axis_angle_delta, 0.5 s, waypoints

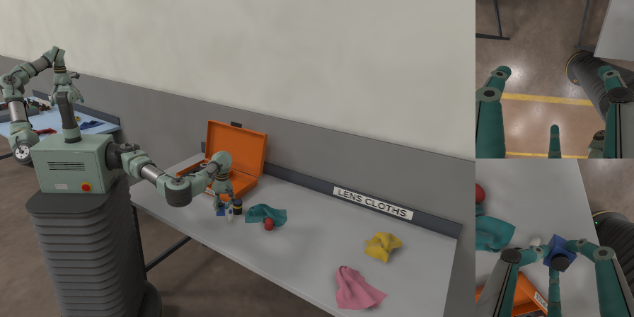R 27 -622 128, 0 0 -100, 2 100 0, 33, tips 0 -17 145, 26 13 146, -24 13 146. L 492 251 494, 0 0 -100, 0 -100 0, 142, tips 0 82 147, 71 -41 147, -71 -41 147. Base. Camera -1206 -702 966, 90 1 -43, 1 -100 1

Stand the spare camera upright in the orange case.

right position: 18.7 9.1 0.9; rotation: 0.00 0.00 1.00 21.9; gripper: 1.9; thumb: 0.0 0.8 -0.4; index: -2.0 -0.7 -0.8; middle: 1.9 -0.7 -0.8
left position: 0.1 0.0 0.0
base: 0.0 0.0 0.0
